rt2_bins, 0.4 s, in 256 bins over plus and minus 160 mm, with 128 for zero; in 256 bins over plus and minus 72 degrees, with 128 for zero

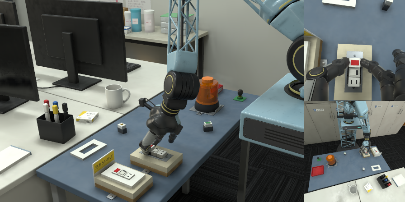R 504 191 64, 46 0 -89, 6 -100 3, 22, tips 0 -23 175, 30 99 175, 0 23 177, -30 94 177. Camera -152 989 685, 57 -71 -40, -79 -62 -4

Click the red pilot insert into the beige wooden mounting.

0 128 128 128 128 128 128 213 128 120 130 128 128 128 128 141 132 128 128 128
